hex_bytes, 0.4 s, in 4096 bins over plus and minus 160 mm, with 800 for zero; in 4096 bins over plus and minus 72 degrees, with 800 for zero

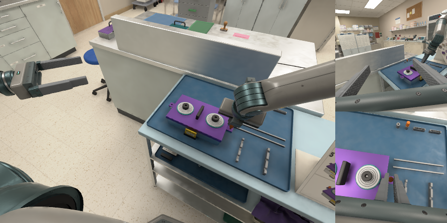R 266 509 380, 22 90 38, 87 0 -50, 14. L -284 295 436, 89 7 46, 46 -4 -89, 128. Base. Camera 601, 0 76 65, 100 0 0

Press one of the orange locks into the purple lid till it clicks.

7AD8038BA800800800FFF8018037FB800800800000800800800
